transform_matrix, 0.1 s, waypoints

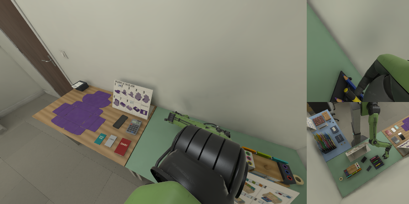R 203 -592 86, -51 -12 -85, 13 -99 6, 12, tips 15 28 124, 15 65 125, 6 44 74, -10 40 66. Base. Head -49 46. Camera 103 -61 842, 46 -52 -72, -75 -66 0
matrix: 0.850 0.132 -0.510 0.203 0.082 -0.989 -0.121 -0.592 -0.521 0.061 -0.852 0.086; gripper: 0.012; thumb: 0.015 0.028 0.124; index: 0.015 0.065 0.125; middle: 0.006 0.044 0.074; ring: -0.010 0.040 0.066
base: 0.000 0.000 0.000
head: -0.851 0.800

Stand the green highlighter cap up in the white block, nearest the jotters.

matrix: 0.750 0.279 -0.600 0.138 0.213 -0.960 -0.180 -0.598 -0.626 0.007 -0.780 0.075; thumb: 0.015 0.028 0.125; index: 0.015 0.065 0.126; middle: 0.006 0.044 0.075; ring: -0.010 0.041 0.067
base: 0.000 0.000 0.001
head: -0.845 0.800
